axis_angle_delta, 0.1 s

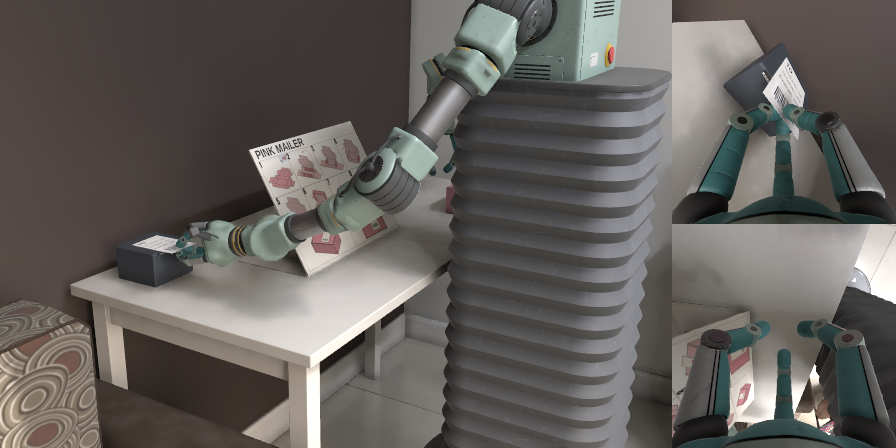R 353 -170 923, 1 0 -100, -92 39 -1, 37, tips 0 -27 147, 23 13 146, -23 13 147. L 642 442 836, 97 3 -26, 26 1 97, 0, tips 0 7 147, 6 -5 147, -6 -5 146. Base. Camera -464 1575 1373, 51 -80 -30, -84 -54 0

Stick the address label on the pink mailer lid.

right position: 0.0 0.0 0.0; rotation: 0.95 -0.29 -0.11 0.1; gripper: 3.7; thumb: 0.0 0.1 -0.1; index: 0.0 0.0 0.0; middle: -0.1 0.0 0.0
left position: -0.9 -0.1 0.8; rotation: 0.05 0.99 -0.11 0.1; thumb: 0.0 -1.0 -0.5; index: -1.1 0.8 -0.7; middle: 0.9 0.7 -0.6
base: 0.0 0.0 0.0
